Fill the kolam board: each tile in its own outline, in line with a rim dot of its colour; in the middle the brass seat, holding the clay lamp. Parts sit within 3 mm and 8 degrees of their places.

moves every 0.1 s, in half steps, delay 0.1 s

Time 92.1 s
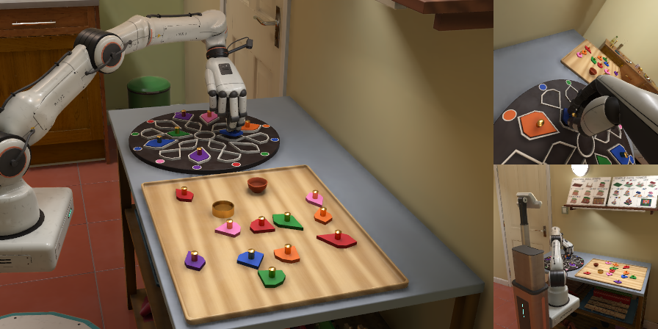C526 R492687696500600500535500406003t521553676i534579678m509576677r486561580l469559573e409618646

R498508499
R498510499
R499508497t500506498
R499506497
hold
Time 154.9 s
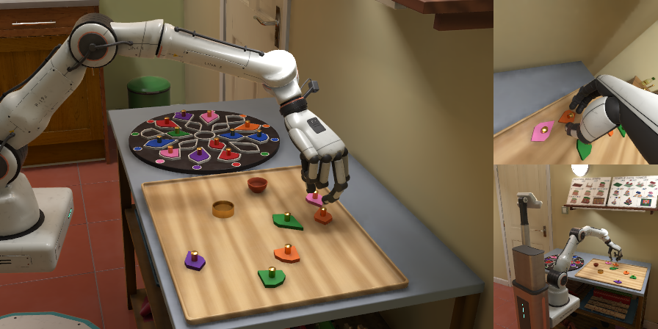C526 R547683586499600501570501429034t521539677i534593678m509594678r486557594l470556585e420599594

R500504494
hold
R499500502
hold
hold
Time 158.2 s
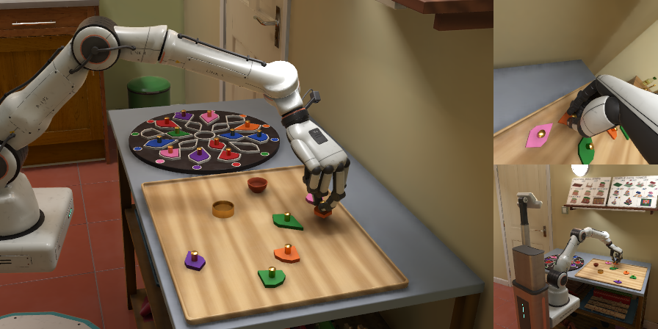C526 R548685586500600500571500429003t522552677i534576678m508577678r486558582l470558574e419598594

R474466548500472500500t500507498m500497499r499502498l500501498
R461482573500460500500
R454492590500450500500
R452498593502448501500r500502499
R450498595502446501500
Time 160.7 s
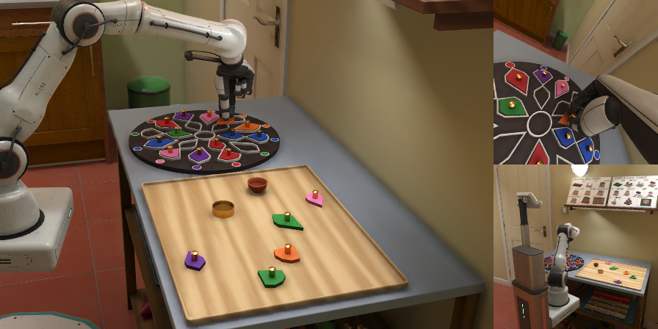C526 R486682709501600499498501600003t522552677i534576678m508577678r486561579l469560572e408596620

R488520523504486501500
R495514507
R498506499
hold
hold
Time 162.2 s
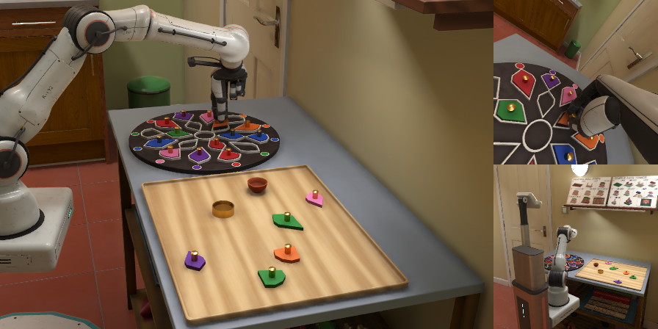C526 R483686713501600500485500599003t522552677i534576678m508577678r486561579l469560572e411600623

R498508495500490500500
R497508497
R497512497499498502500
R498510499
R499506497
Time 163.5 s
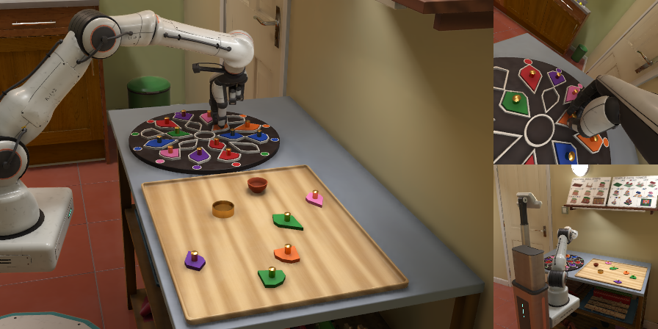C526 R483690713500600500479500598006t522550677i534577678m508578678r486561579l469560572e413602624

Rt500498500i500503500m500503500
Rt500495500i500509500m500508500r500499502l500499502
Rt500490500i499511499m500515500
Rt500489500i501520500m500514500r500497508l501497507
Rt500494500i500518500m501510500r500498505l501498504
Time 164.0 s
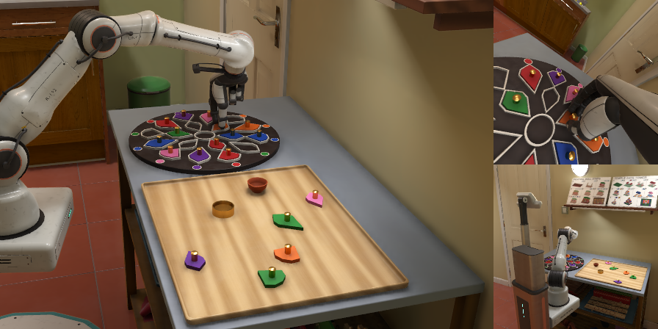C526 R483690713500600500478500598028t521541677i533589677m508591678r486560582l469558575e413602624

Ri500507501m501506500r500498509l501498508
Ri500498500r500499507
Ri500495500m500500501r500499507l501499506
R499488497i500497500m500498500r500500503
R499480497m500497500
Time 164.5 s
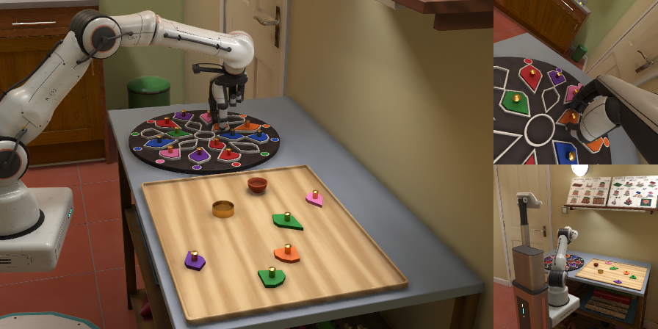C526 R483690713500600500478500598035t522539677i534595678m509596678r486557593l470555584e413602624

R499468497i500499500
R498466493
R504468476
R512476453500502500500
R525486424
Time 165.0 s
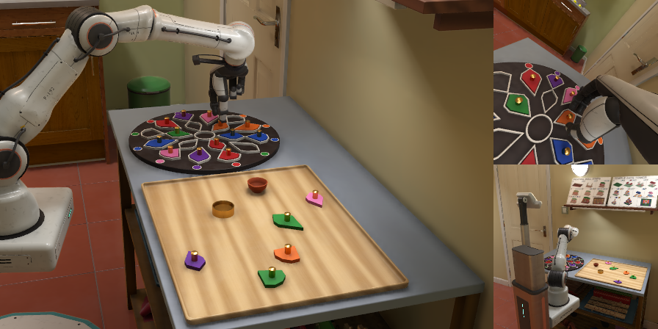C526 R485682708500600500479500598033t522539677i534594678m509594678r486557594l470555584e411599621

R530494402500504500500
R534498387
R536498381500504500500
R534498385
R536500381497502501500
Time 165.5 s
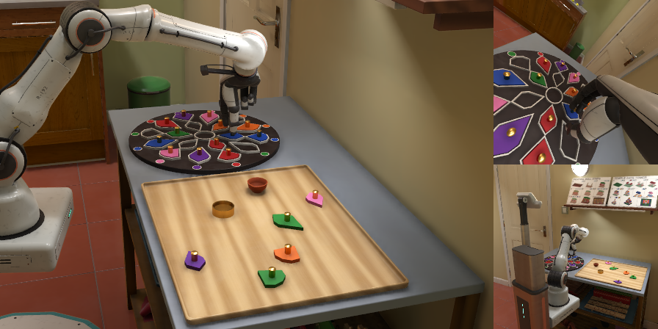C526 R494682679501600501482499598033t522539677i534594678m509594678r486557594l470555584e411594608

R535498383497504501500
R537498384
R535498383497502501500
R535500383497504501500
R537500384
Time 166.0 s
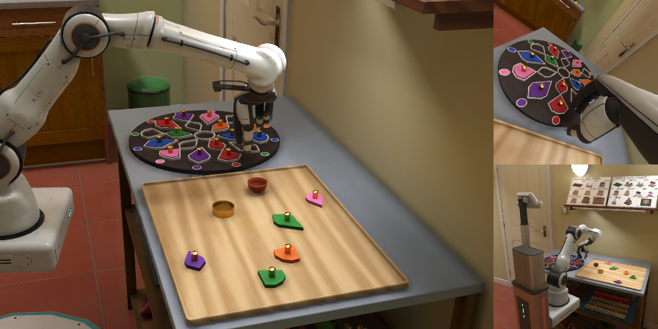C526 R504681647500600501485499599033t522539677i534594678m509594678r486557594l470555584e414594597

R538500380497504501500
R534500385
R534500385498502499500
R535500383496504499500
R536500381
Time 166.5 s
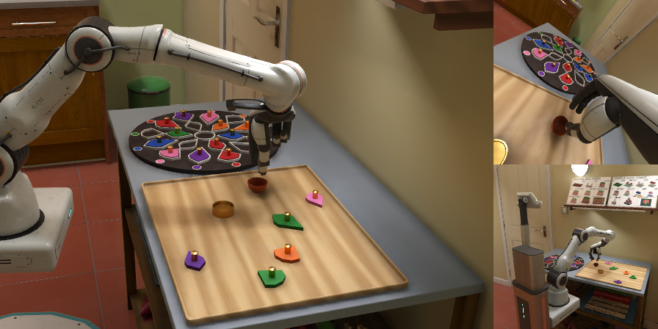C526 R514682615501600501489499599033t522539677i534594678m509594678r486557594l470555584e421599586

R537498384497504501500
R536500387
R533504389498502499500
R531506394498504499500
R525510418
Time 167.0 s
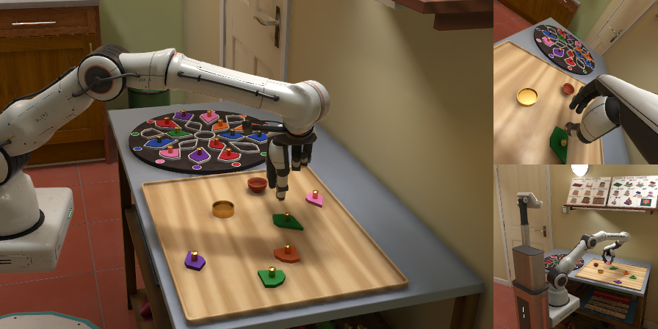C526 R524682584500600501492499600033t522539677i534594678m509594678r486557594l470555584e431612573

R517512447
R509510474
R503506492
hold
R497500501
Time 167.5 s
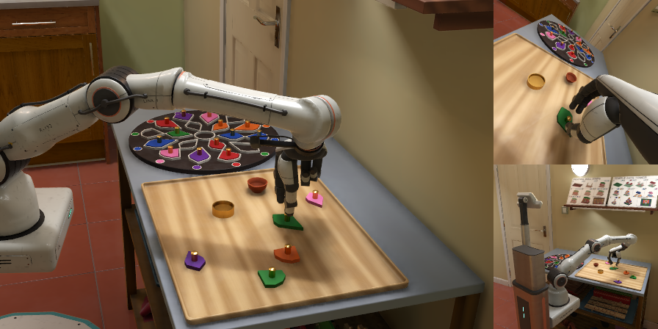C526 R527685577500600500492500600033t522539677i534594678m509594678r486557594l470555584e434619569

hold
hold
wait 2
R497500501
hold
hold
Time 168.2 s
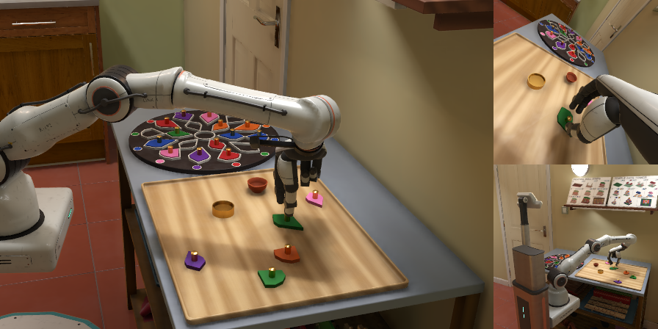C526 R527685577500600500492500600033t522539677i534594678m509594678r486557594l470555584e434618569

R499498502
hold
Rt500503500i500497500m500497500
R498506499t500505500i500495500m500495500
R499514497t500505500m500495500
R499522497t500505500i500495500m500495500
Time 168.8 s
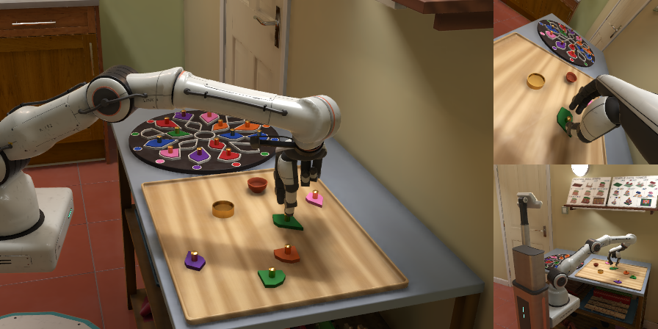C526 R527686577500600500492500600026t522542677i534590678m509590678r486557594l470555584e434619569

R500524500t500504500i500495500m500495500
R500522500t500504500i500495500m500495500
R498514499t500505500i500495500m500495500
R498506499t499505500i500495500m500495500
Rt499505500i500495500m500495500
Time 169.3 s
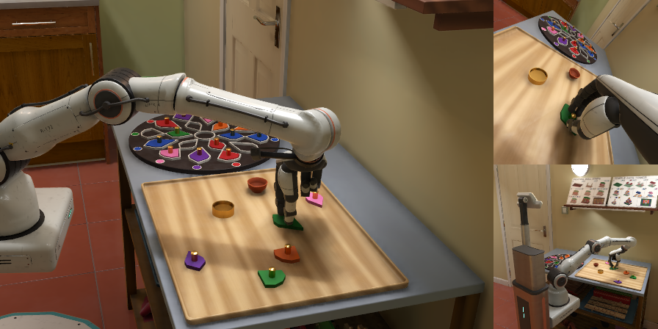C526 R527692577500600500492500600012t522549677i534583678m509583678r486557594l470555584e435620569

Rt500505500i500495500m500495500
Rt500501500i500494500m500494500
Rt500503499i499498499m500498499
Rt501508497i499497498m499497498r500500498l500500498
R497500501t501514495i499497498m499497497r500500496l501500496
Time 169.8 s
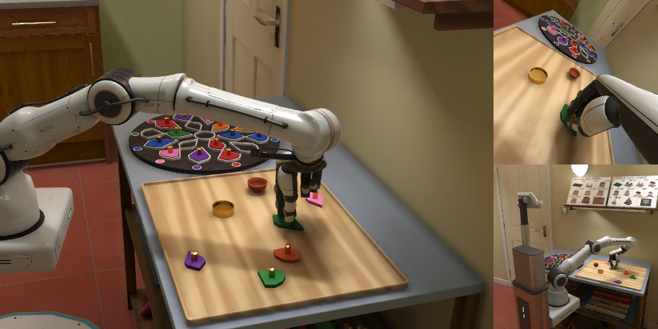C526 R527692577500600500492500600006t521551677i534578678m509578678r486557594l470555584e435620569

Rt501514495i499495498m499495497r500500496l501501496
Rt501512497i499494498r500500496l501501496
Rr500500496l501501496
R498496499t501510497r500500496
R498484499t501508497m500496498r500501496l500501497
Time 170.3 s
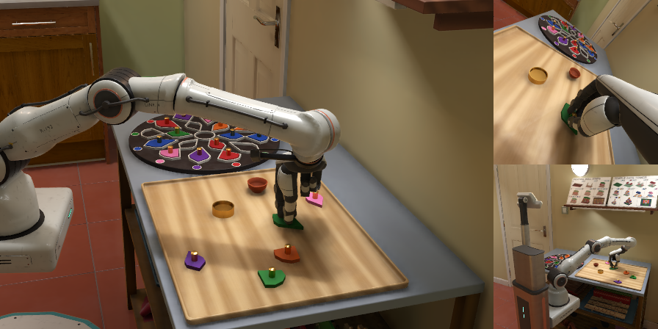C526 R527692577500600500492500600002t521555676i534579678m508578677r486557587l470556578e435620569

R498472499i498495498r500501496l500501497
R497456503500502500500t501507498m500497499r499501496l500501497
R495450507500506500500t500507498r499501496l500501497
R493454519500516500500t500506498
R490466535502528501500r500502498l500501498
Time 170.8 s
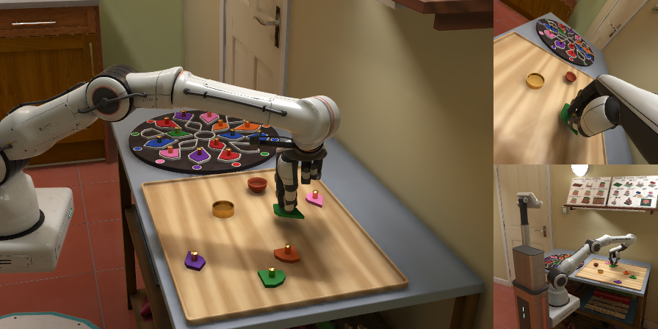C526 R527683578500600500496500600003t521554676i534579678m508578677r486558581l469558573e432615570

R487480548500540500500i499496499l500501499
R484490558500548500500m500498499r500502499
R481496565501554498500
R481498565501556498500
R481498565501558498500
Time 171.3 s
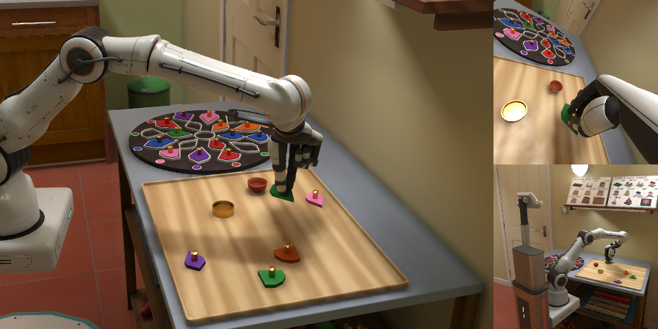C526 R523679592499600500537501593003t521554676i534579678m508578677r486560580l469559572e414594579

R481498565499556496500
R480496567499556496500
R483496566501556498500
R484498562501552498500
R485498554499544497500
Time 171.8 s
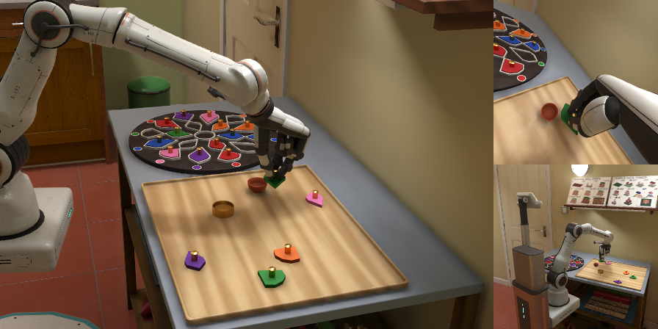C526 R519679610499600500579501561003t521554676i534579678m508578677r486561580l469559572e397583588

R485498548499540497500
R487498544499538497500
R488498540499534497500
R488496540500532500500
R489496538500532500500
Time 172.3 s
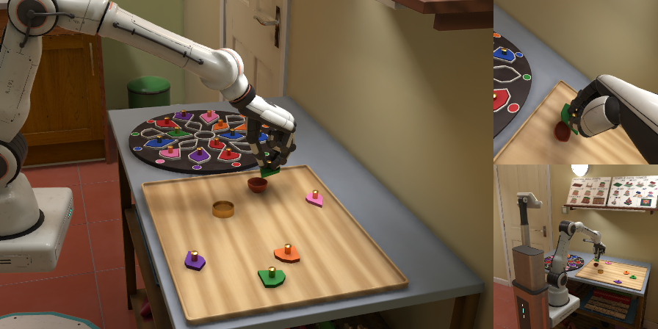C526 R516680622500600500596500529003t521554676i534579678m508578677r486561580l469559572e389580593

R490498539500534500500
R489498538500534500500
R488498540498536499500
R486498546498540499500
R486498550500542500500
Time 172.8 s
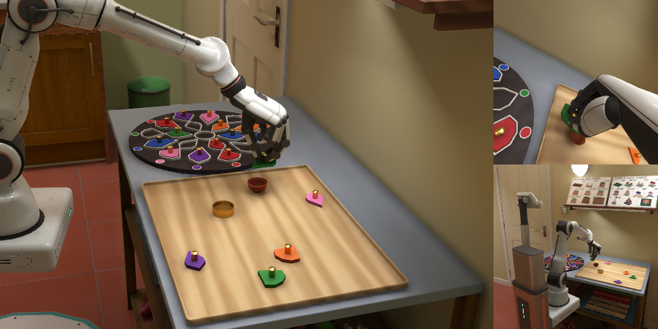C526 R513679633500600500600500496003t521554676i534579678m508578677r486561580l469559572e388580598

R486498557500548500500t500505499i499495498
R483498560500552500500
R481498565500556500500
R481500565499558502500
R482502568499556504500
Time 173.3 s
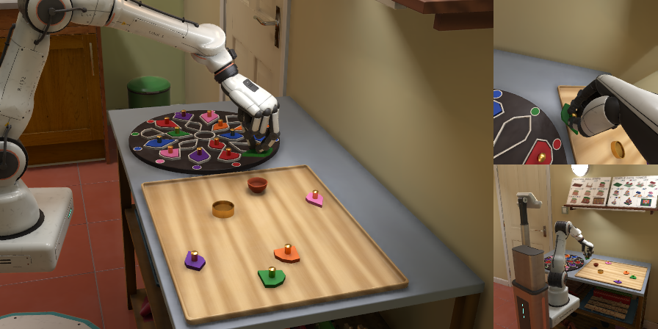C526 R509679649501600501587499450003t520553676i534578678m508578677r486561580l469559572e394585610

R482502568499556502500
R481500565499556502500
R480500563501556504500
R482506564501556504500
R483514560501552503500
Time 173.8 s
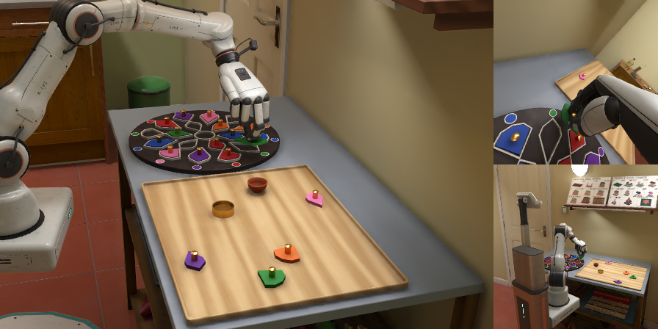C526 R505679667501600500549499413003t520553676i534578678m508578677r486561580l469559572e407601629

R482524551501544503500
R485528537503532503500
R491526518503516503500
R496518505501506503500
R498508499
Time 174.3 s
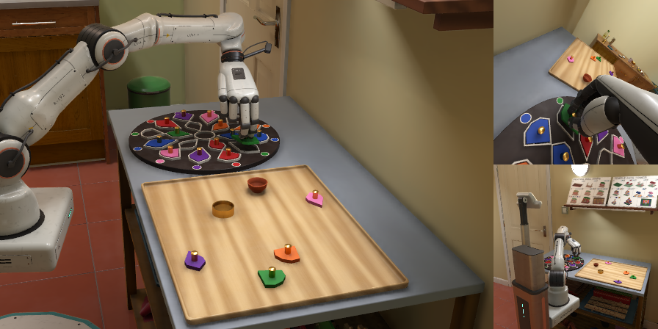C526 R502685678501600500521499402003t520553676i534578678m508578677r486561580l469559572e414615639

R498502499501500503500
R499498497
hold
hold
hold
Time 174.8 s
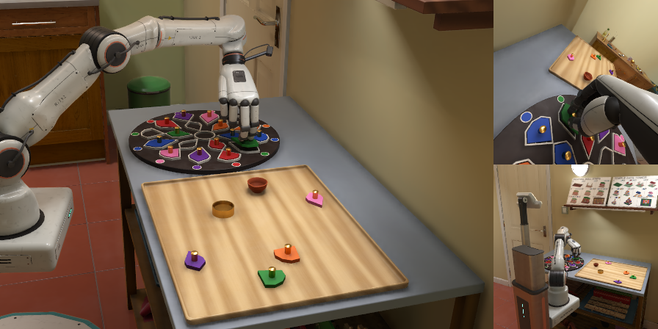C526 R502686678500600500520500402003t520553676i534578678m508578677r486561580l469559572e415616639

hold
R498496495
hold
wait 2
R498500499500504500500
R498502499500506500500
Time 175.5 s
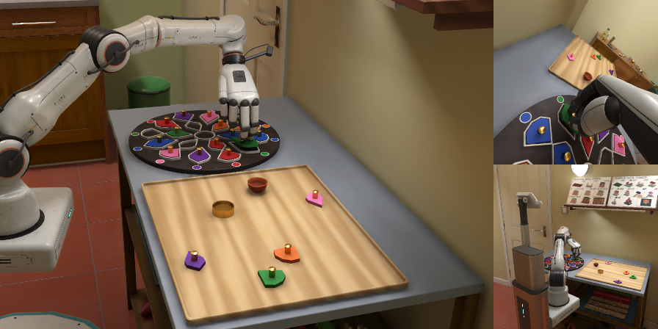C526 R502686677500600500520500402003t520553676i534578678m508578677r486561580l469559572e415616639

R500506500500506500500
R499508497500506500500
R499510497
R499512497
R498510499
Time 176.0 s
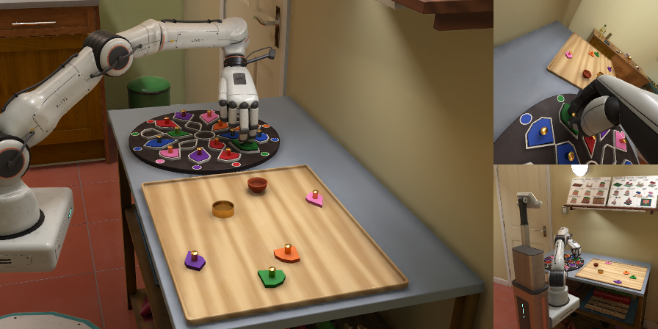C526 R502688678500600500515500401003t520553676i534578678m508578677r486561580l469559572e416618640

R498506499
Rt501507498
R497500497
hold
hold
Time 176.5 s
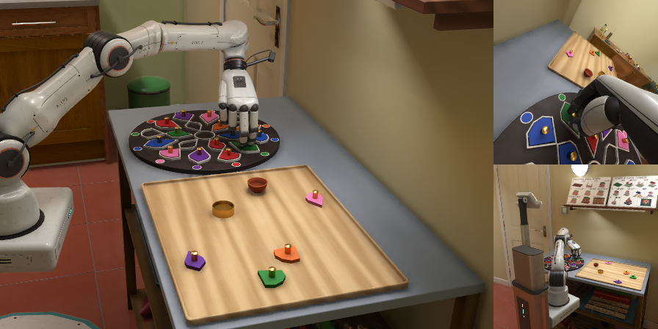C526 R502690678500600500516500401003t521554676i534578678m508578677r486561580l469559572e416618640

Rt501505499i499496499m500499500
Rt500502500i500499500
Rt500499500i500501500m500501500
Rt500498500i500501500
Rt500498500i500502500m500502500
Rt500497500i500503500m500503500
Rt500494500i500507500m500508500r500499502l500499502
Rt501487500i500513500m500514500r500496504
Rt501488500i500516500r500498508l501497507
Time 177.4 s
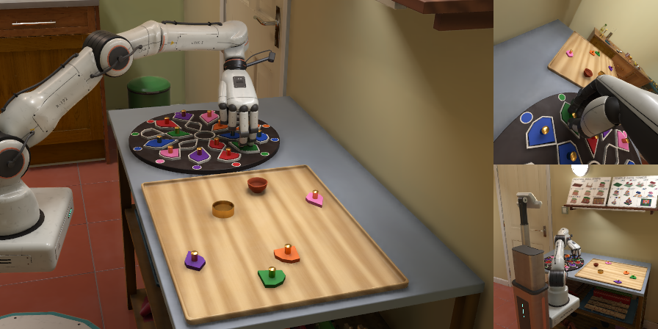C526 R502690678500600500516500401018t521546676i534585677m508587678r486559582l468558574e416618640

Rt501493500i500515500r500499506l501499504
Rt500498500i500511500r500500504l501498508
Rm501502500r500500503l501499506
R499496497i500502500r500500503
R499490497i500496501m501502501r500500503
